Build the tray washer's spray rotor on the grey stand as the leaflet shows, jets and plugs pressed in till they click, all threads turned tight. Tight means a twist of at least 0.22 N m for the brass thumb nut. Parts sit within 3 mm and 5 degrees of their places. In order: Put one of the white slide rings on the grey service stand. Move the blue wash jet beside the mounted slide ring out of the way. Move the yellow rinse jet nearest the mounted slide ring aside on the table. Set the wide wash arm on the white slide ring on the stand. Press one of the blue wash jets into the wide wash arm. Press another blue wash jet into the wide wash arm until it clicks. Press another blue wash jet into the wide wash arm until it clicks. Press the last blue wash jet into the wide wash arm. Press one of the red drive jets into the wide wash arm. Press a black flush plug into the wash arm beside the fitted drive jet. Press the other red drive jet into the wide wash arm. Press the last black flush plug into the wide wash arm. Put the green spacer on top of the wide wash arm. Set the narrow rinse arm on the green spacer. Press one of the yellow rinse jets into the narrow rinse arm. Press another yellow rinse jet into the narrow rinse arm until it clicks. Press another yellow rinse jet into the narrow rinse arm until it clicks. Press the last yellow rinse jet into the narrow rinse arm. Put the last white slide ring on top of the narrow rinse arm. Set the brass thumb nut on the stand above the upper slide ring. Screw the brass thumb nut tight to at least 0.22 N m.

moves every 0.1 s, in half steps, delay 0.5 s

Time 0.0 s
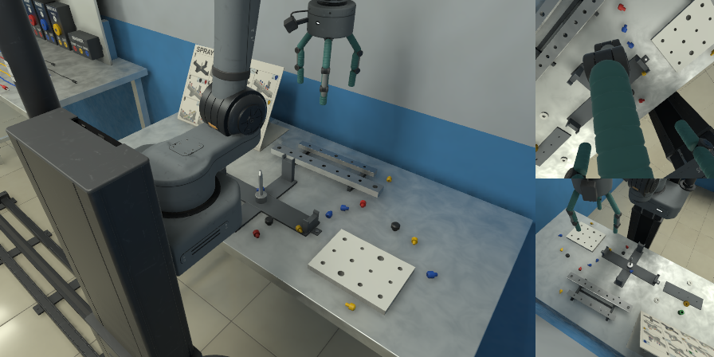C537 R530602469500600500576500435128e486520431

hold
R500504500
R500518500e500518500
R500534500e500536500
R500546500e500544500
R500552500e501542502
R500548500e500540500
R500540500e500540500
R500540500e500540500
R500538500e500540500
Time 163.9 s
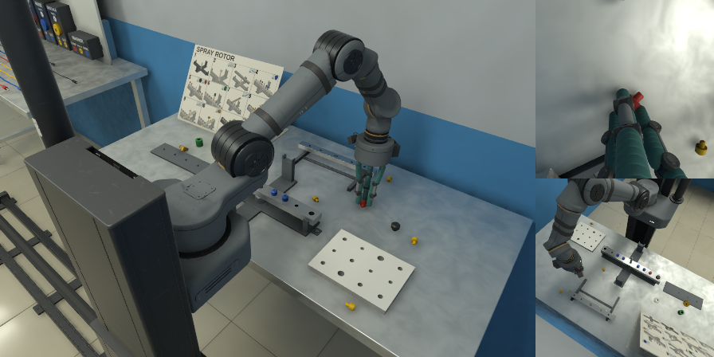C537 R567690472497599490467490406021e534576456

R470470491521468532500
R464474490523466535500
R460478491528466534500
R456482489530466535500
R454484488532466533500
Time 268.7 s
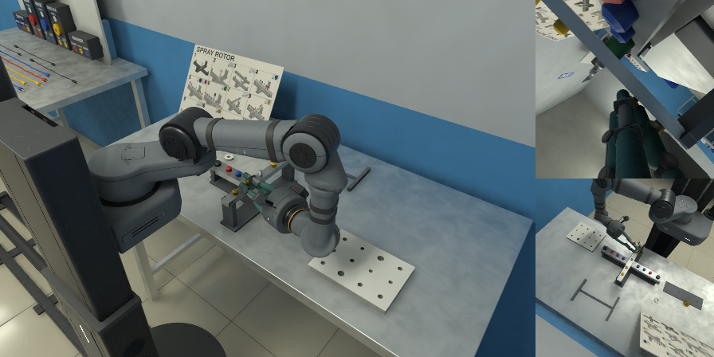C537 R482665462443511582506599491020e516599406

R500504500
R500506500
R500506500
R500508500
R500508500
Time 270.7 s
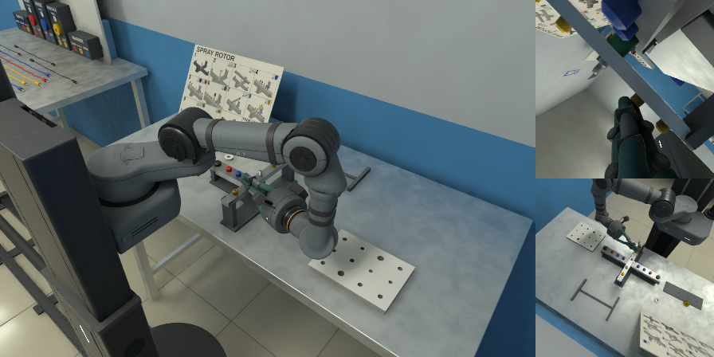C537 R481664463444507582503600493003e516601406

hold
R500492500
R498480504496500501540
R494466518475504510540
R490460536452508520540
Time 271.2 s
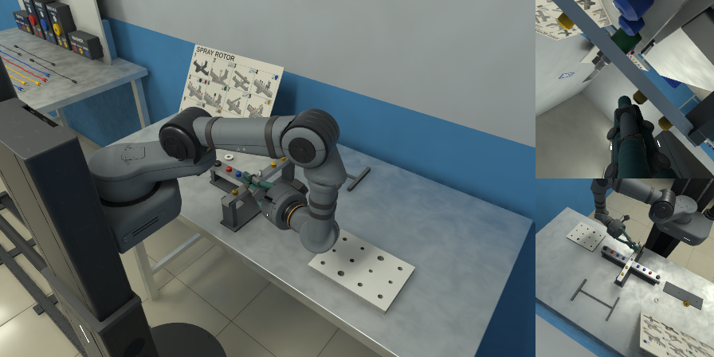C537 R481663463443511582505599491003e516597407

R484472554440512525538
R480488567438516524500
R479502570438522524500
R479512570439526523500
R479520570441530522500
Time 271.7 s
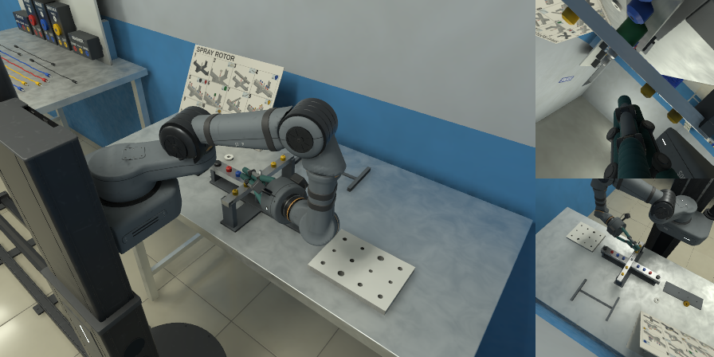C537 R481657465444518581500597478011e511583413

R481524569442532521500
R480528567443536518500e419462601
R481530566443540515500e409468601
R480530567445544511500e404476598
R480532565446548510500e409480591
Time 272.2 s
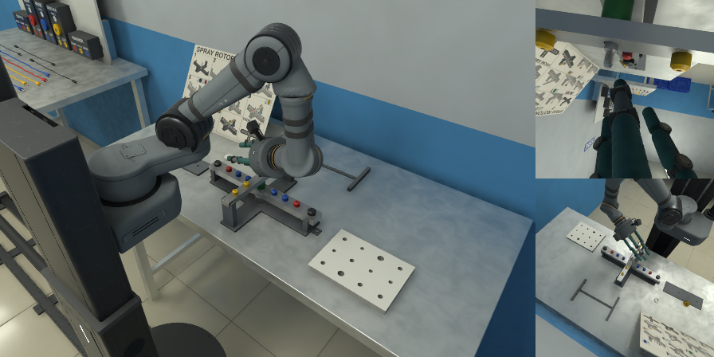C537 R476656482450549572474570434045e497564434

R482534563449550507500e418486584
R482536563451552503500
R484536559454552501500
R483534555458552498500
R484532551463548496500
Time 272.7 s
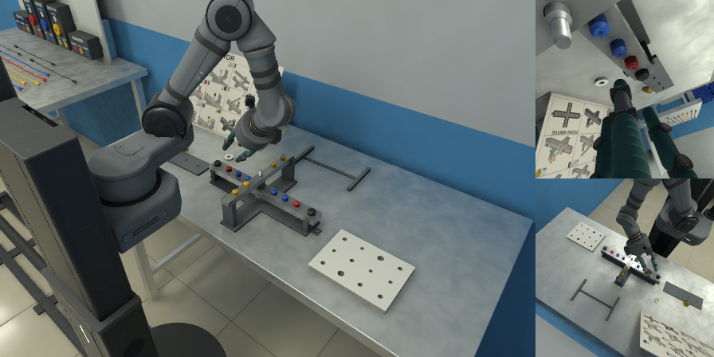C537 R470664501462576553439523424045e475554462

R488530546469546494500
R490530542473544491500
R488530540474542490500
R486532540476544489500e458528562
R489530537477542488500e454532558
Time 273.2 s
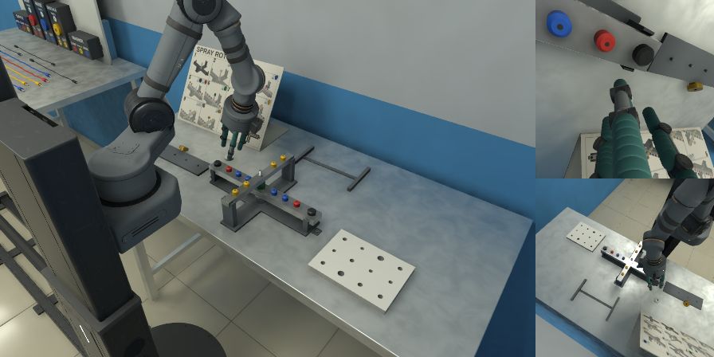C537 R466674517479593529409492458045e457553484

R493524526483532488500e464532544
R498518514490522490500
R501510504496512495500
R500502500
hold
